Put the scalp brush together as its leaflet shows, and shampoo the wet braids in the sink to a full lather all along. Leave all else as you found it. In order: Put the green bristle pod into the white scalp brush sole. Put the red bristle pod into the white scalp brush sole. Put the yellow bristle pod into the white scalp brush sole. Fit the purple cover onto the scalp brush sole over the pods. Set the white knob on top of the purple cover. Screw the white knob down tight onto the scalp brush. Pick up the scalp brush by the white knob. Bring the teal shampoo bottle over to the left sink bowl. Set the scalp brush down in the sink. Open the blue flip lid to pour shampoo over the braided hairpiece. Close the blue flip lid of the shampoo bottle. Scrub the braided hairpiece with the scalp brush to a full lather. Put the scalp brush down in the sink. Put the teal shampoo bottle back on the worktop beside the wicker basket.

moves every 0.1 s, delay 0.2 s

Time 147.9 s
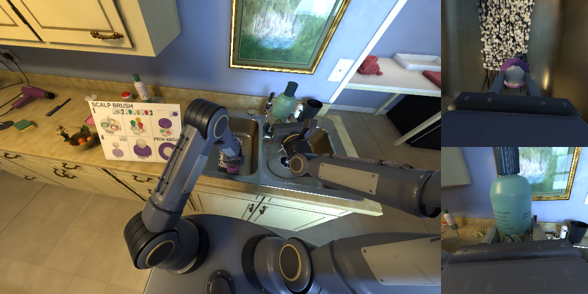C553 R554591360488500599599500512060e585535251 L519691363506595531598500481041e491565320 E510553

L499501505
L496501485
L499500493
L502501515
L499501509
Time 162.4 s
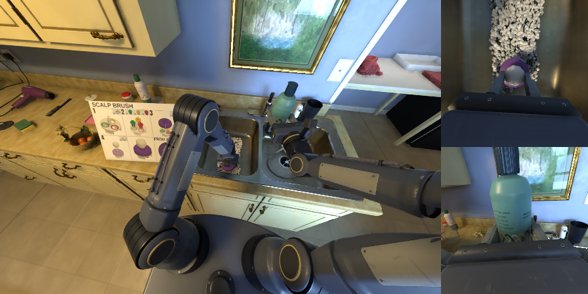C553 R554590360488500599599500512060e585535251 L511689364505595531598500481041e485562321 E510553

L499502495
L502502515
L499502505
L496502484
L498501492
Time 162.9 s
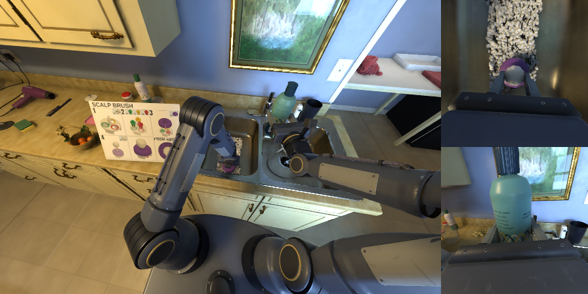C553 R554590360488500599599500512060e584535251 L513691364505595531598500481041e488563321 E510553

L502501514
L499501506
L495501484
L498500492
L502500512
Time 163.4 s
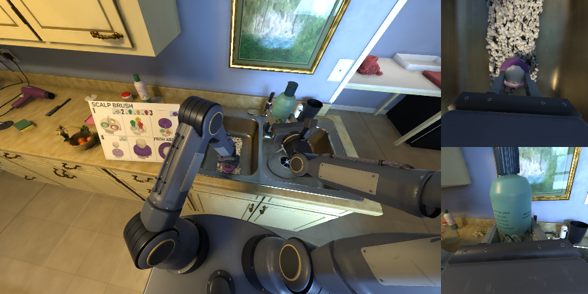C553 R554590360488500599599500512060e585535251 L513691363506595531598500481041e488564321 E510553

L499501505
L496501483
L499500491
L502500513
L499500508
